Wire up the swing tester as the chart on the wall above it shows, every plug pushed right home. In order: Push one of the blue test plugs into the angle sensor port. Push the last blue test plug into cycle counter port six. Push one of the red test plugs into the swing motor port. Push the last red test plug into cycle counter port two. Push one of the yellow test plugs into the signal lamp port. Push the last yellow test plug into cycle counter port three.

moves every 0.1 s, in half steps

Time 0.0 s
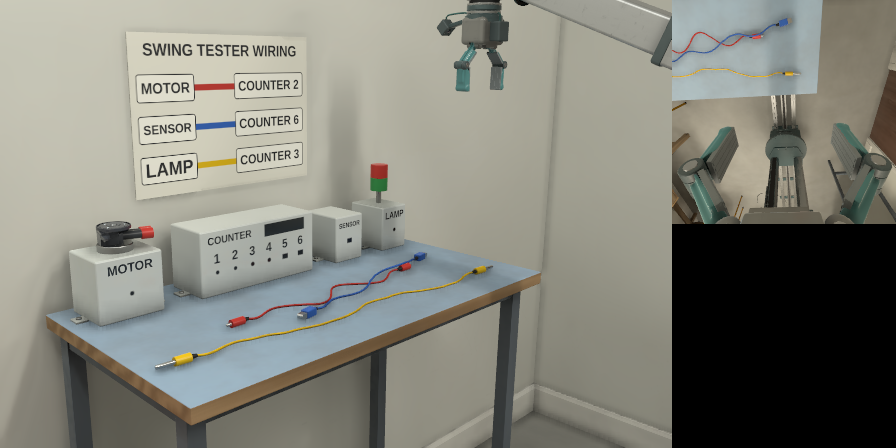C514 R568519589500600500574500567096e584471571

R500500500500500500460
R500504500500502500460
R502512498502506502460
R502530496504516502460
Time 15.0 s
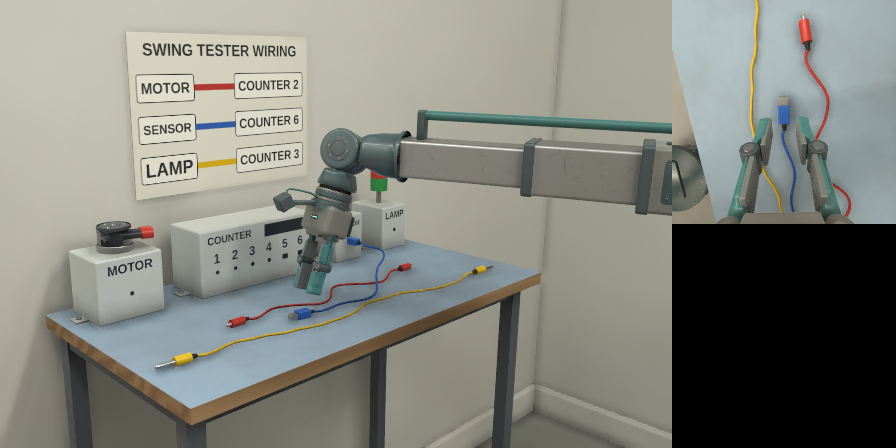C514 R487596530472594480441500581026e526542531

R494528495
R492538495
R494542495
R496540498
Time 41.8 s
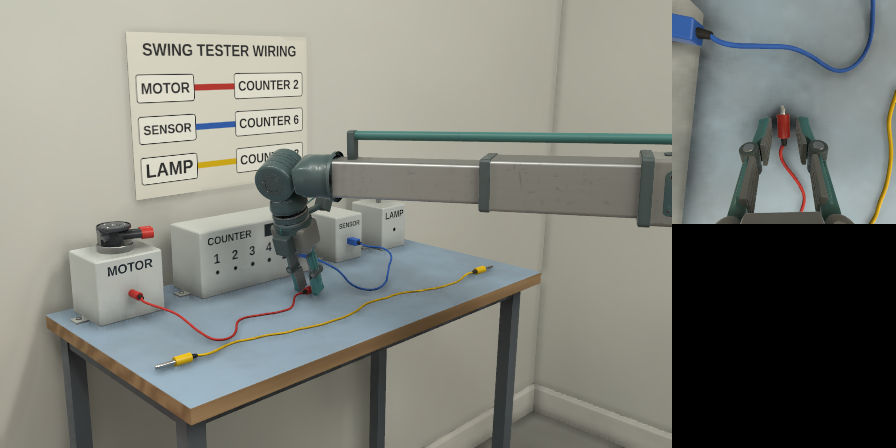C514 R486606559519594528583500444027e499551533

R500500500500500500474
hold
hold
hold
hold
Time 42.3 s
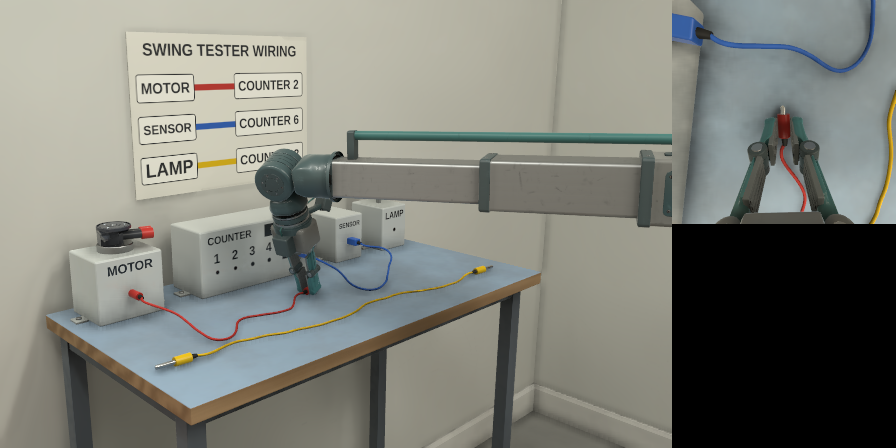C514 R486606559519594528583500444014e499551533

hold
hold
hold
R500496500
R500484500500498500500
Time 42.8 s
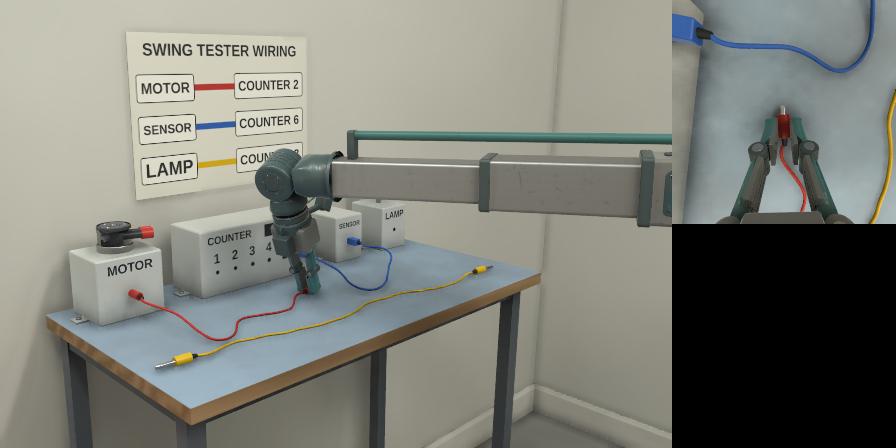C514 R486605559519594528583500444013e499551533

R498474500500490500500
R498464500500478500500
R496460498500466500500
R492456497500460500500
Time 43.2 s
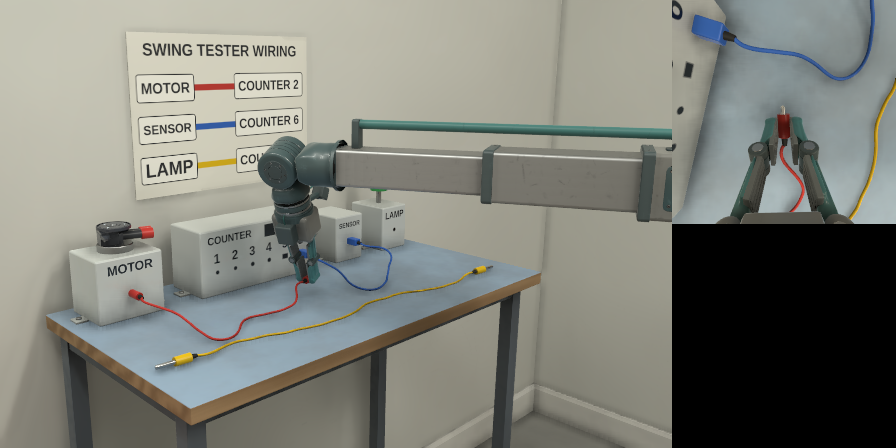C514 R486599558515594531590500456013e500546532

R488456495500456500500
R487456493500454500500
R481458488500454500500
R476462483500454502500
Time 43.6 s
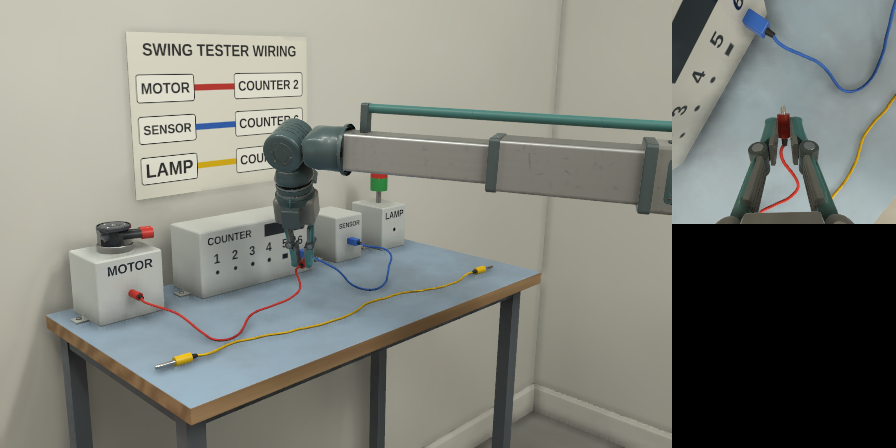C514 R483592557507594533598500482013e503540529

R470472481500454500500
R466480478500454500500
R462488476500454500500
R458496476500454502500
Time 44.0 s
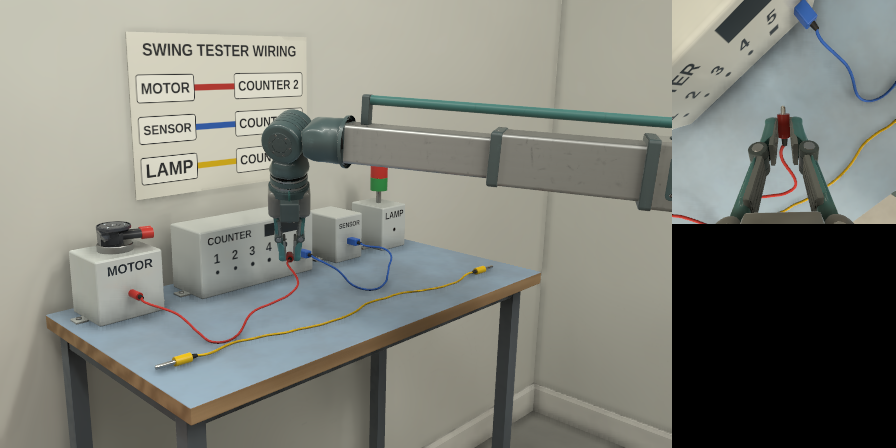C514 R477588553497594534600500509013e503536526

R456504479500454502500
R455508485500454500500
R454512493500454500500
R456516499500452500500
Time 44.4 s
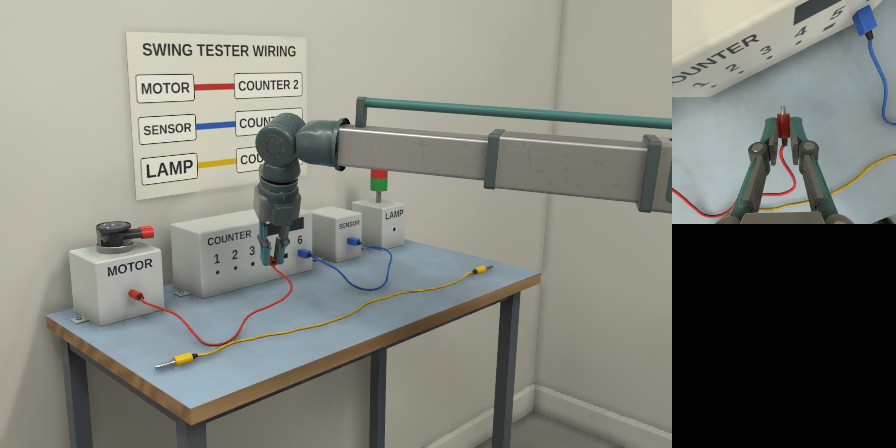C514 R470590551488594532593500536013e501537524

R457520508500454502500
R460522514500454502500
R464522516500458500500
R472520517500462500500
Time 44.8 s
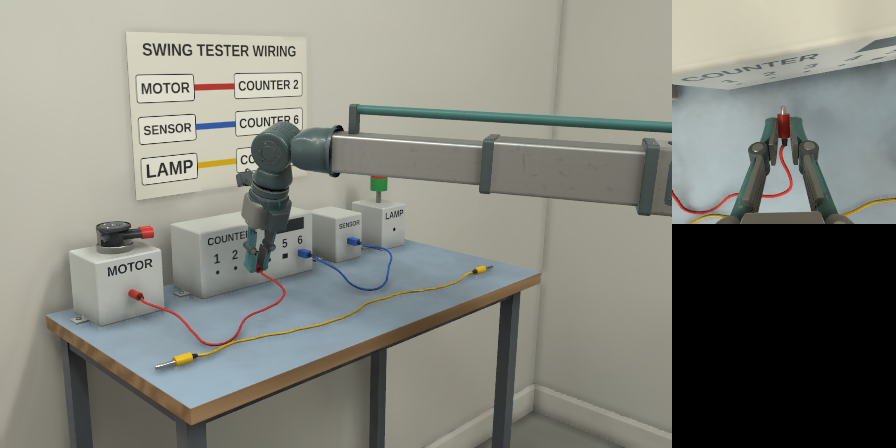C514 R463593553479594527580500560013e498540528

R478518518500470500500
R482516516
R487512513
R491506507
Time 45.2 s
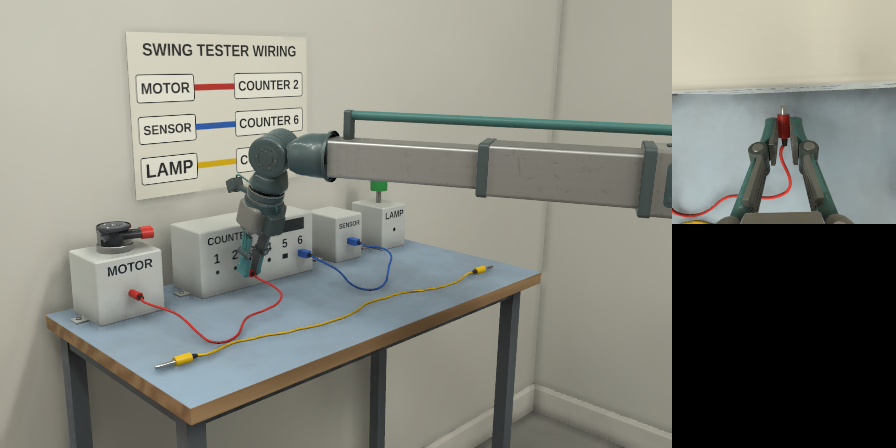C514 R460596555477594525573500568013e497543532

hold
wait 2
R496500504
R491500509
R486500515
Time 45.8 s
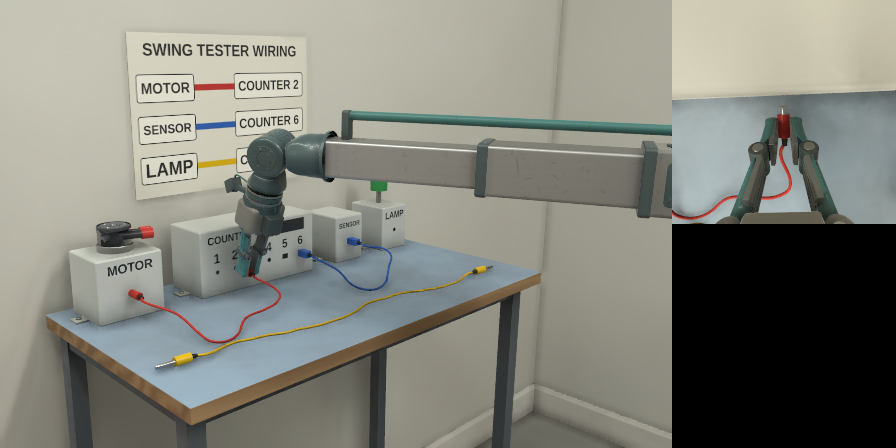C514 R459596556477594525573500568013e496543533

R486500517
R486500517
R486500515502498500500
R484500516
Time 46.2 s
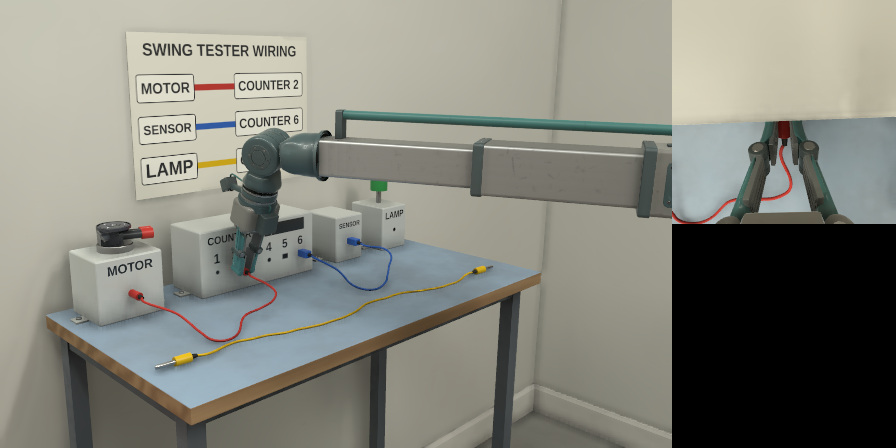C514 R457596558477594524573500568013e493543535

R482500518504500502500
R480500520
R480500520
hold
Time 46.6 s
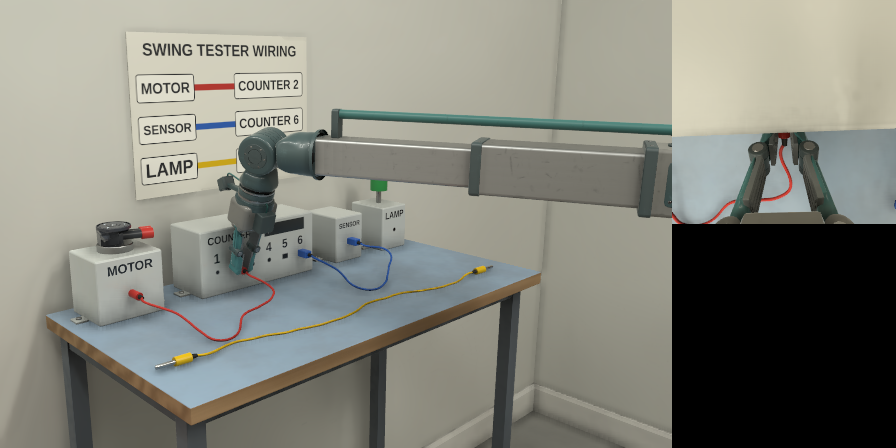C514 R456596560478594525573500568013e491543536

R486500515
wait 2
R493500507
R500500500502500502500
R500500498
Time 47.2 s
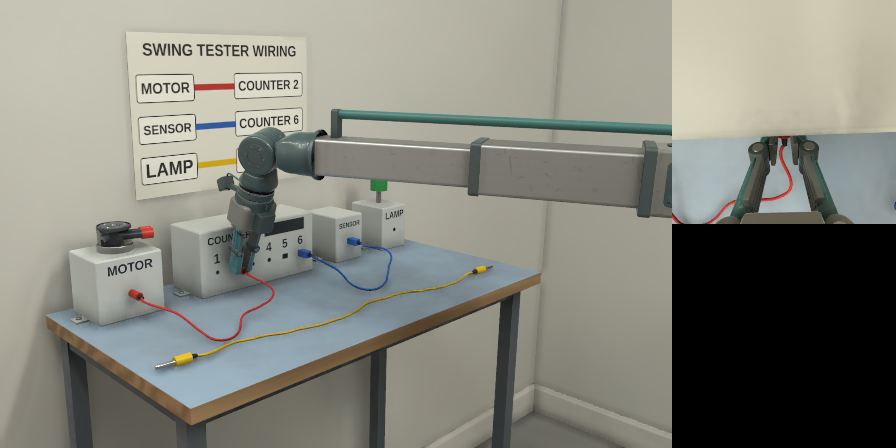C514 R456596560477594525573500568013e492543536

R500500498500500500512
hold
R502500500
R502500500
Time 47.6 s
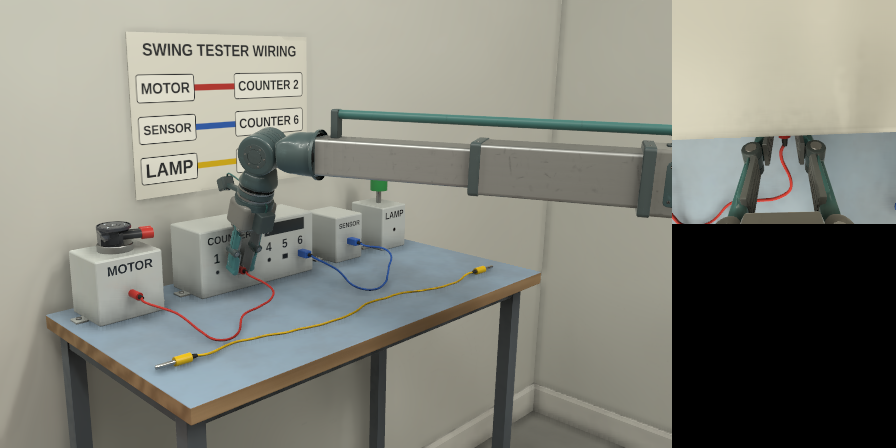C514 R456596560477594525573500568025e492543536

R502498500
R506490497
R517480496
R541466496500510500500
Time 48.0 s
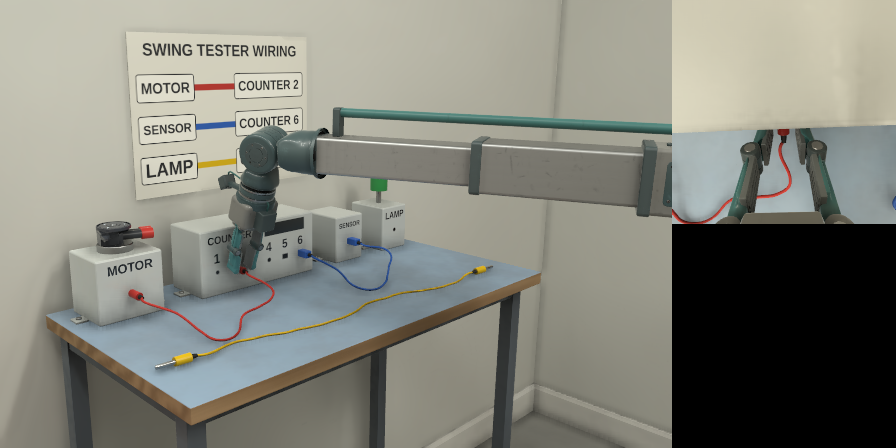C514 R457595559477594525573500568025e493541536

R566460501500522500500
R592462508500534500500
R605470513500542500500
R613478520500546500500
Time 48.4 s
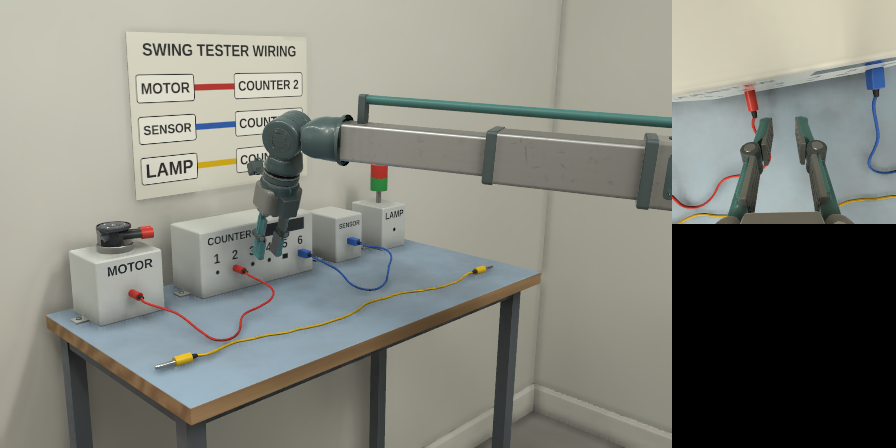C514 R470588560482594528584500555025e504536534

R614484524500548500500
R616490528500548500500
R615494530500548500500
R613496530500548500500
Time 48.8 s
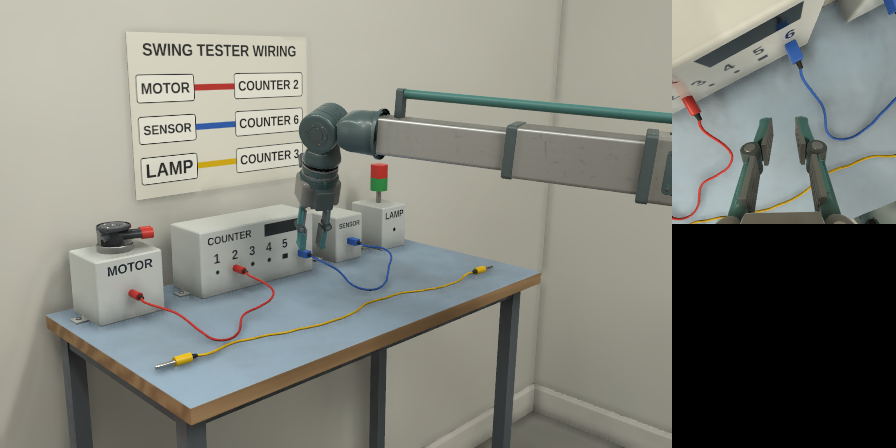C514 R490586565490594532596500529025e519534536

R613498530500548498500
R613500532500548498500
R615502532500546498500
R613502532502546500500
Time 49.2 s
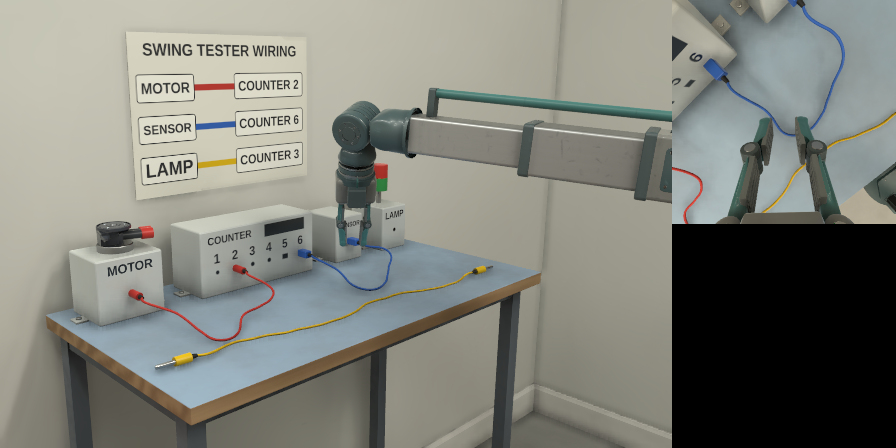C514 R510586570500594534600500501025e532534539

R615504532502548500500
R613504532500548500500
R613506532500548498500
R613506532500548498500
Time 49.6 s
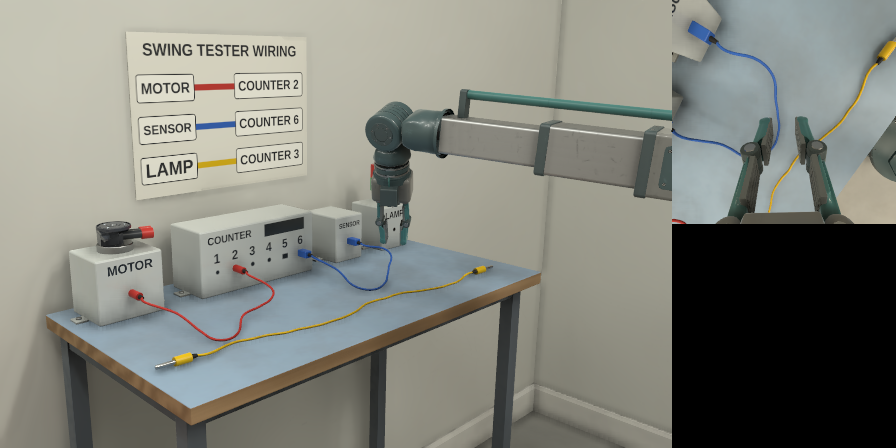C514 R530587576509594533596500472025e546535544

R613508530500548500500
R613510532500548500500
R613514532500548500500
R611518532500546498500
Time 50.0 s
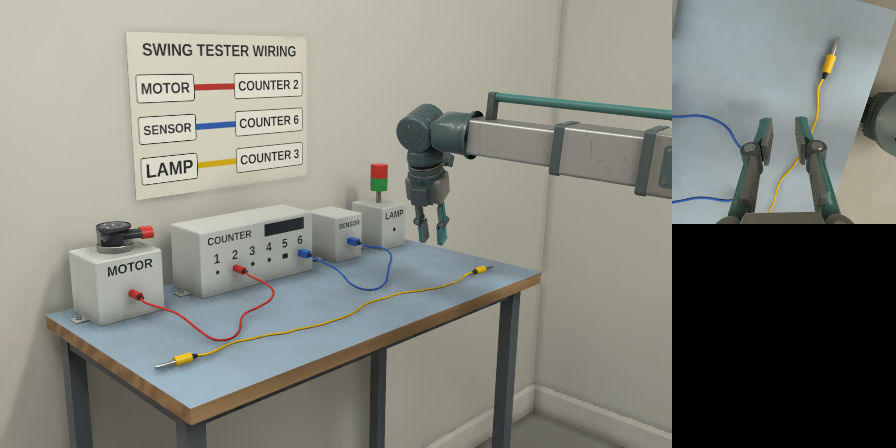C514 R549588582518594529584500446025e559536551

R608520529500546498500
R596524526500542500500
R578528522500536500500
R555528516500522500500
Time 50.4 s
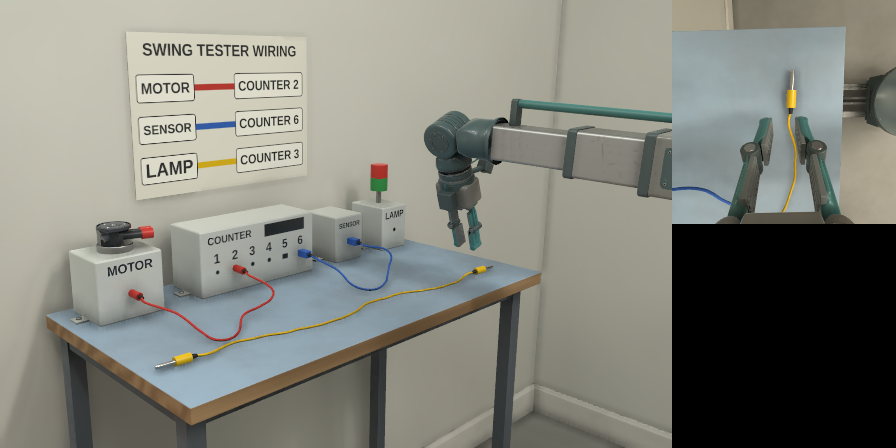C514 R566592587525594523568500426025e571540557

R531526509
hold
R504508500
hold
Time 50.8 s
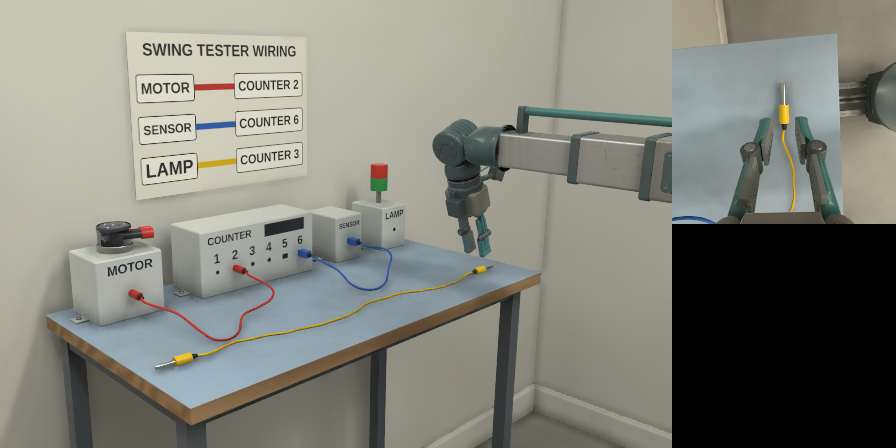C514 R570596588526594522564500423025e574542558

hold
R502506502
R504514502
R506528505500502500500
R508538505
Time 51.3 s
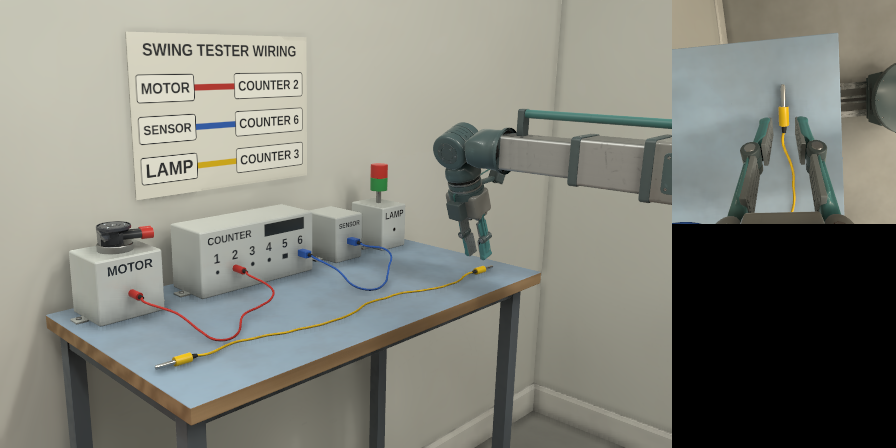C514 R571598588526594522564500423025e574544559

R506542505
R504538504
R502528502
R502518502
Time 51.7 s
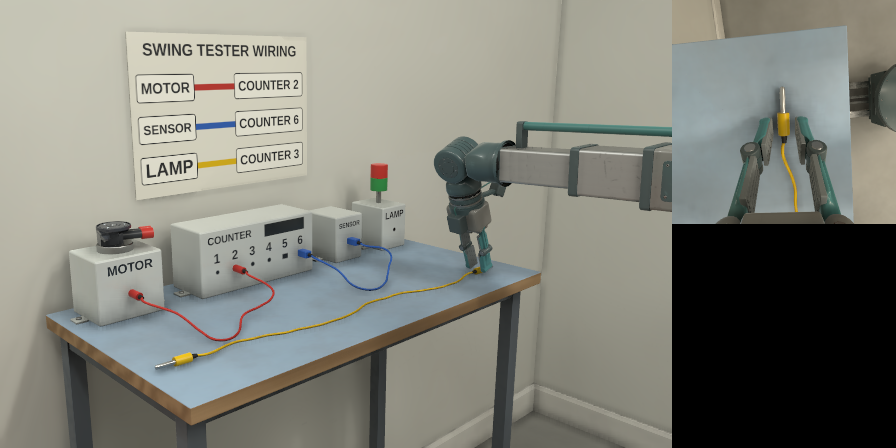C514 R572604589526594522564500423025e575550559

R500510500
R500504500
hold
R500500500500500500475
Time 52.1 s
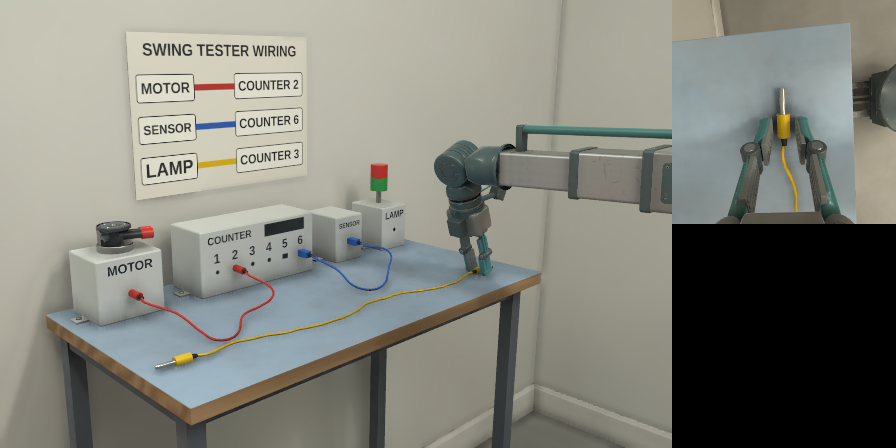C514 R572606589526594522564500423025e575551560

hold
hold
hold
hold
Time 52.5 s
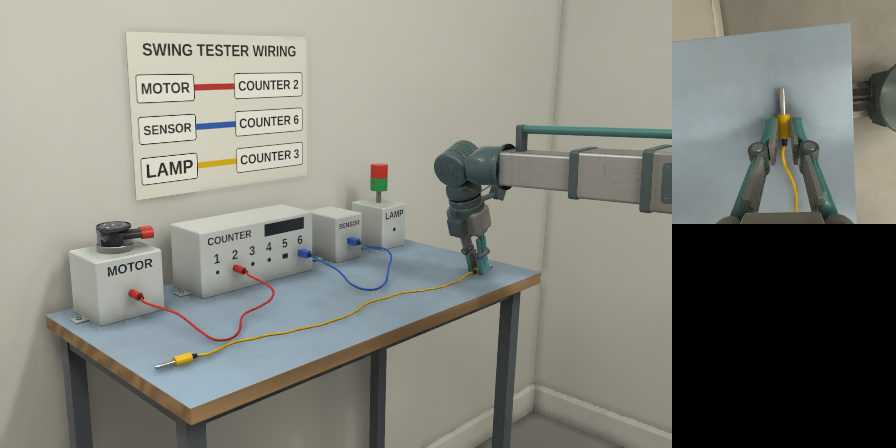C514 R572606589526594522564500423013e575551560

hold
R500494500
R500484500500498500500
R498472502500490500500
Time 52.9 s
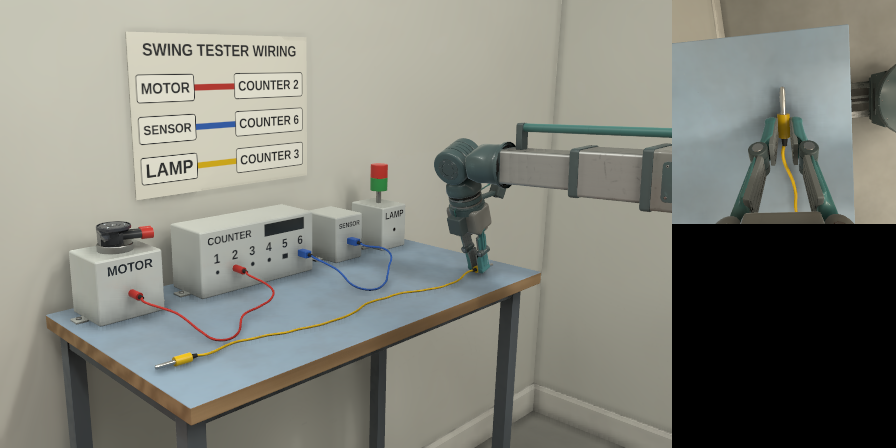C514 R572604589526594522564500423013e575550560

R498462504500478500500
R495456510500468500500
R493452513500460500500
R488454519500456500500
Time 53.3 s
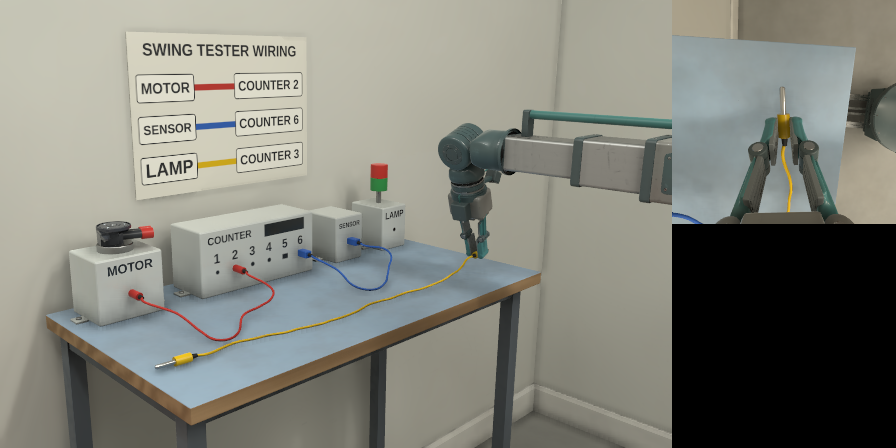C514 R571597591521594526578500437013e576544559

R485456525500454500500
R481460532500452500500
R478468538500452500500
R474476541502454500500
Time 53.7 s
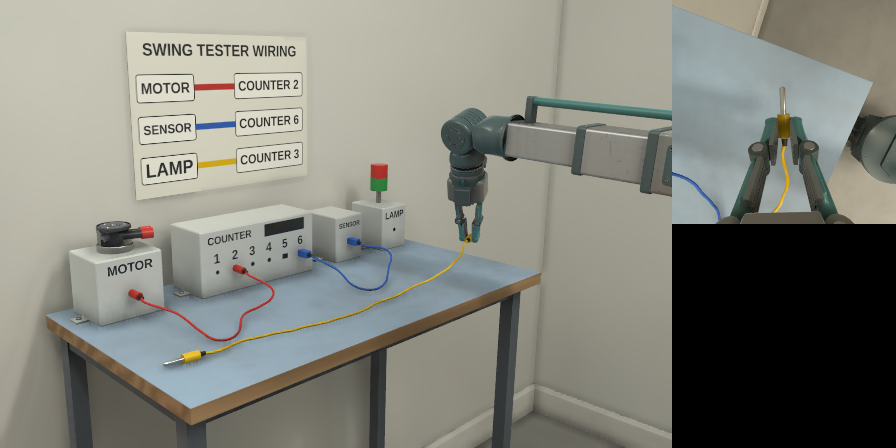C514 R567590596513594531592500462013e578538561

R471484543502454500500
R471490545502454500500
R471496547500454500500
R471498547500454500500
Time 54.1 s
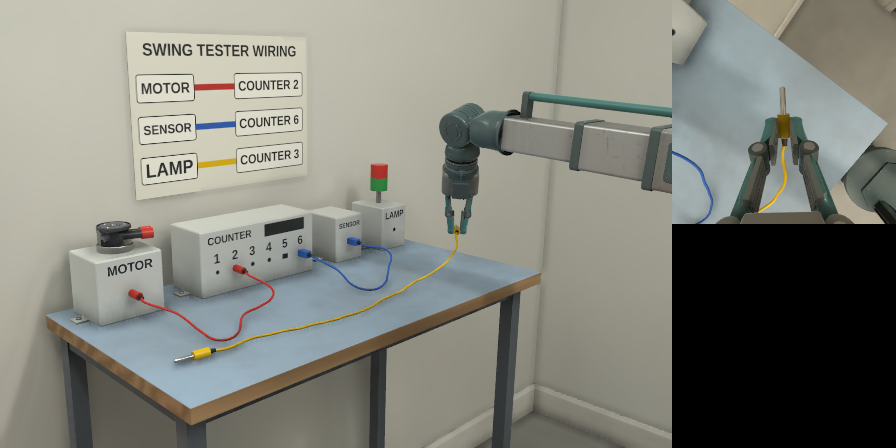C514 R562588604504594534599500488013e577536566

R471502547500454500500
R471504545500452500500
R469506545500452500500
R469508545500454500500
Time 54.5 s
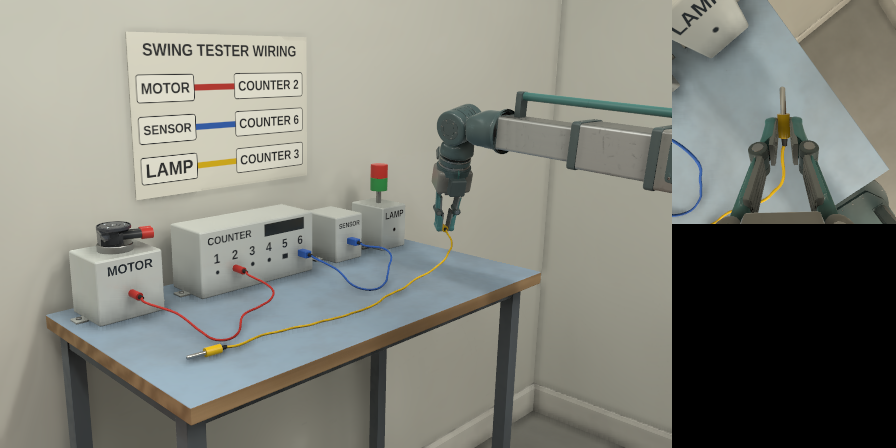C514 R557589612495594533599500517013e577537573

R469510545500454500500
R469512543502454500500
R469514543500452500500
R468516541500454500500
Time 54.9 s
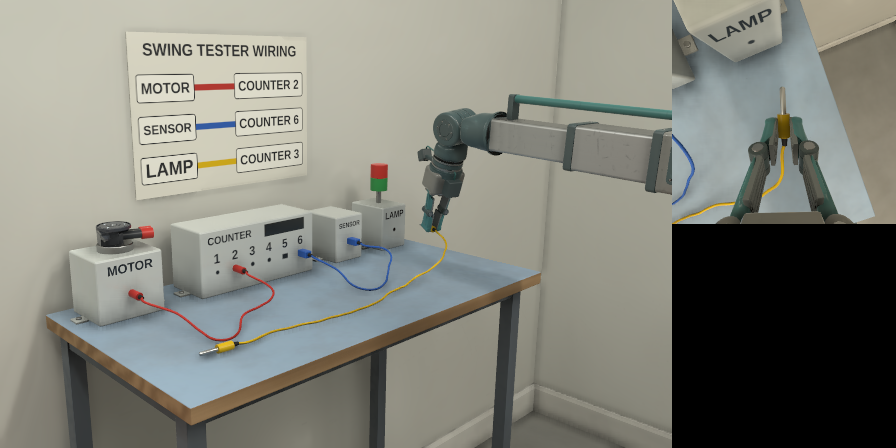C514 R552591620486594531590500543013e576538582

R468518541500454500500
R470518535500456502500
R475518532500462502500
R477516526500472500500
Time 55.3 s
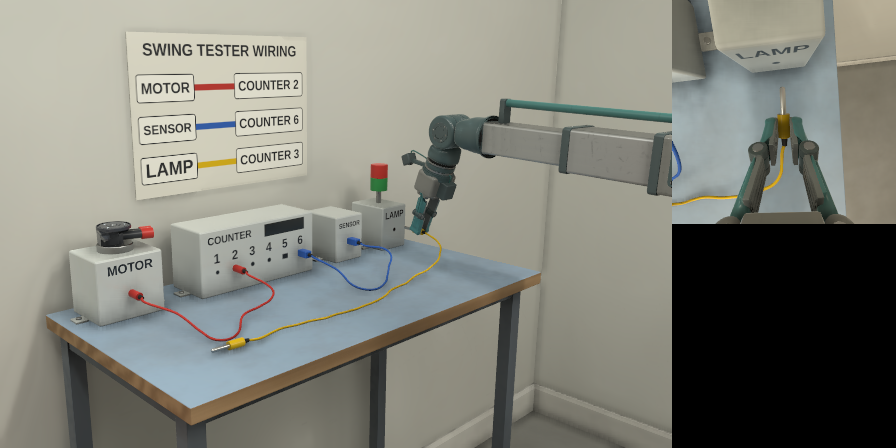C514 R546594626478594526577500564013e575541590

R480516520500484500500
R484512514500492500500
hold
hold
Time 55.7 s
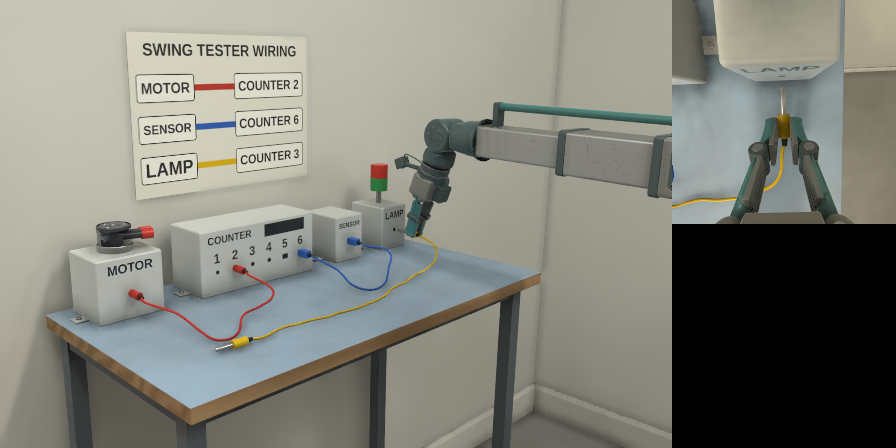C514 R544596628477594525573500568013e573543594

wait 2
R498498504
R493498507
R489498513500500498500
R486500515
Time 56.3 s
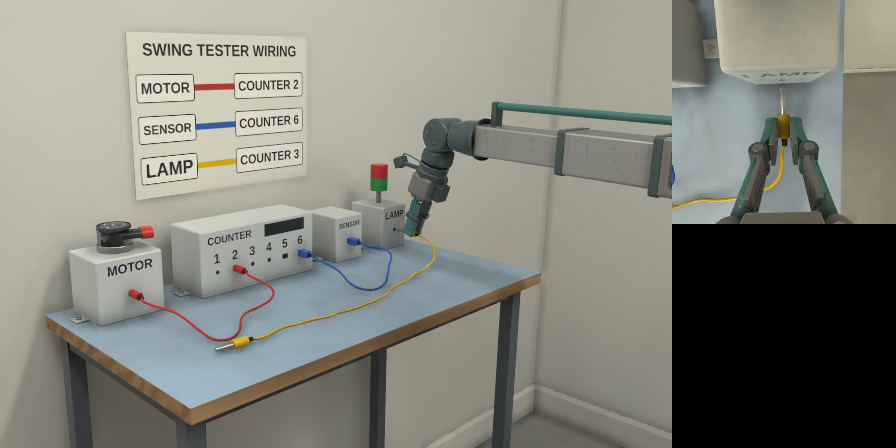C514 R543596629477594525573500568013e572543595

R486500517
R484500516
R484500516
R484500518
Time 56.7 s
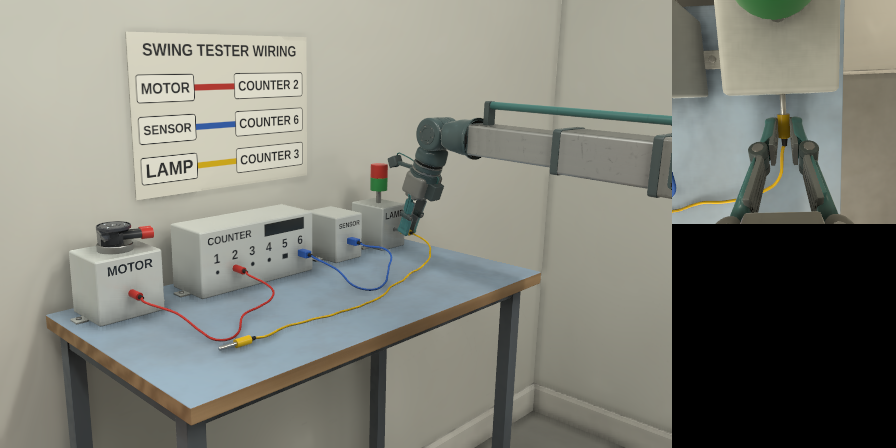C514 R540596632477594525573500568013e569543598

R484500518
R482500520
R482500520502500502500
R480500522504500504500
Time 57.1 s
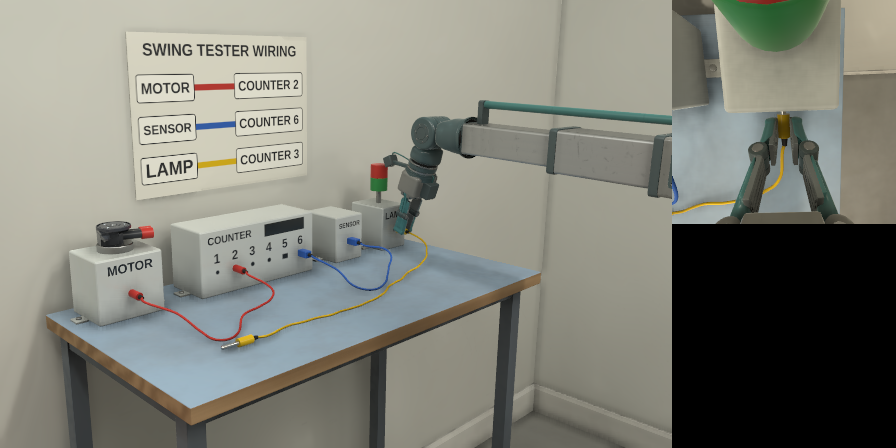C514 R539596634478595524573500568013e567543601

R477500524
R480500522506500505500
R484500518
hold
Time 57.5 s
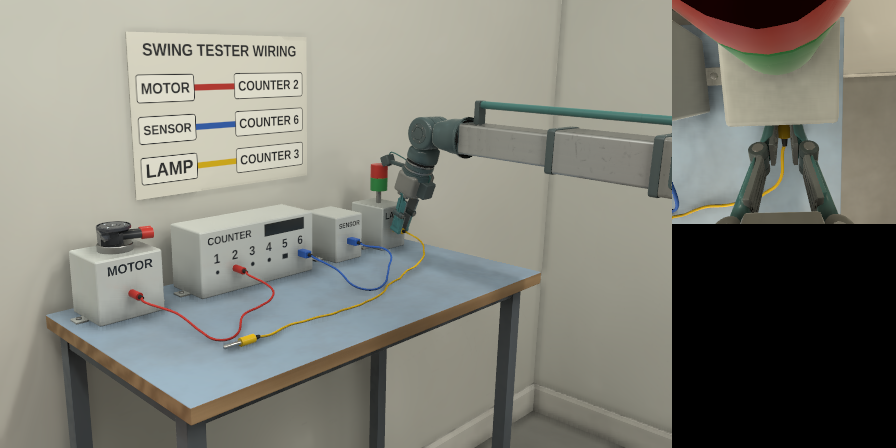C514 R537596636477594525573500568013e565543602

hold
R493500507502500502500
R500500500
hold
R500500498500500500512
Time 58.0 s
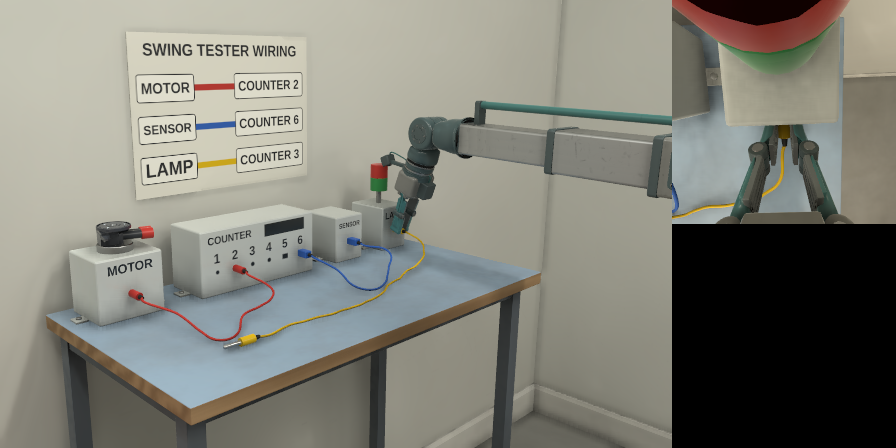C514 R537596636477594525573500568013e566543602

hold
R500500500
R502500500
R502498498
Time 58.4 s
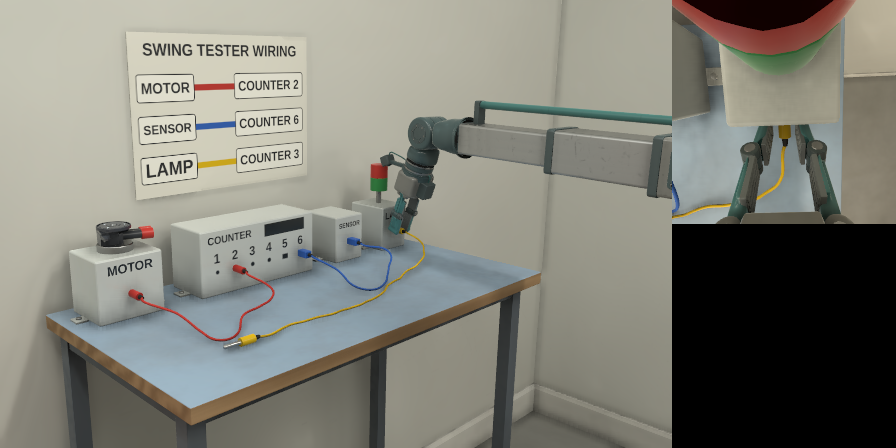C514 R537596636477594525573500568025e565543602

R503490492
R502480482500498500500
R492468457500492500500
R481462432500482500500
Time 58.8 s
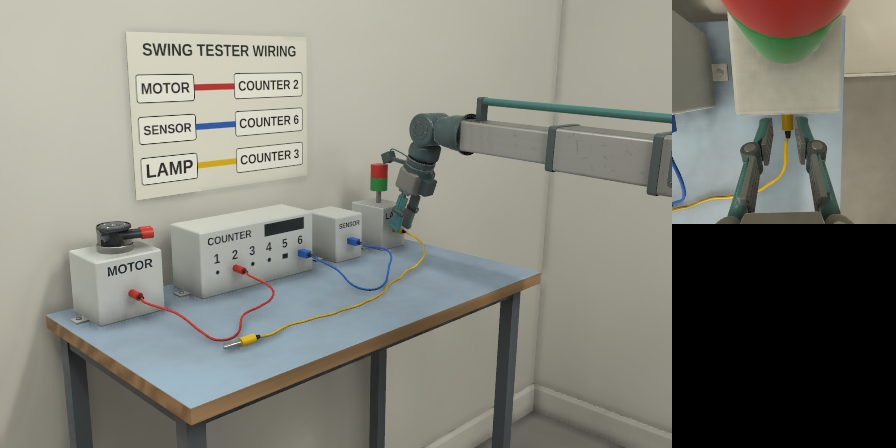C514 R537593633477594524572500569025e566540599

R465464408500472500500
R455470395500466500500
R447478388500464500500
R444484386500462500500
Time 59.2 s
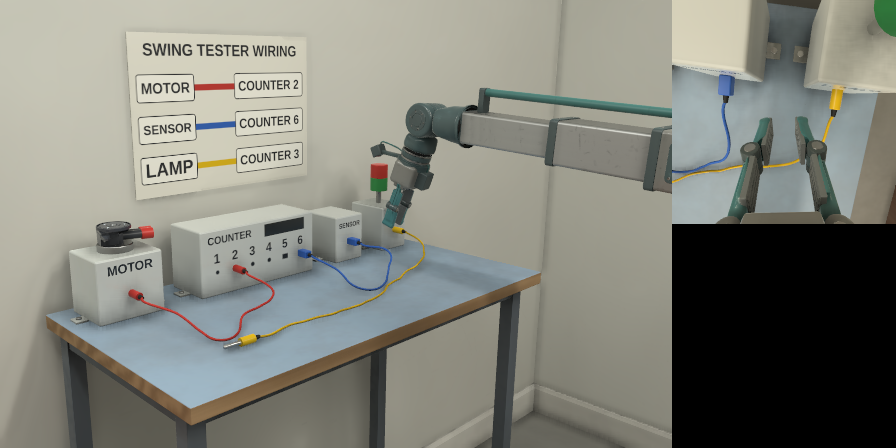C514 R530588616473594520559499581025e563535586

R442488385500462502500
R439492387500460502500
R437494387500460500500
R437496389500460500500
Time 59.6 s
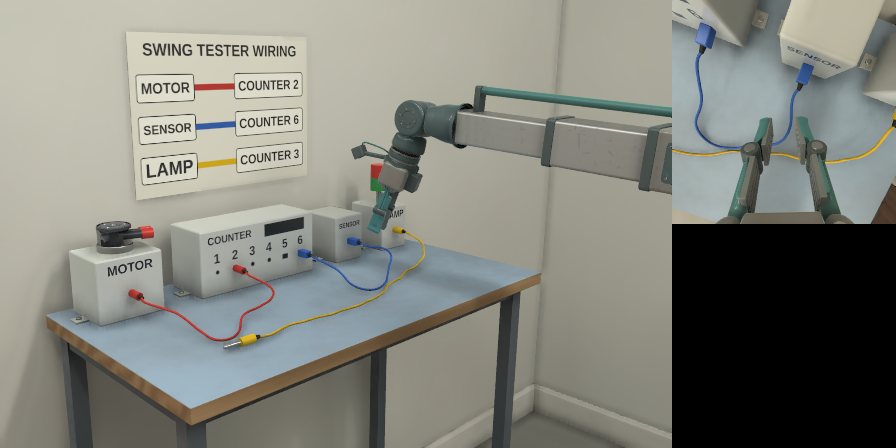C514 R520586596469594514538499592025e557534571

R435498389500462500500
R435500389498462500500
R435502389498462500500
R435502389498462500500
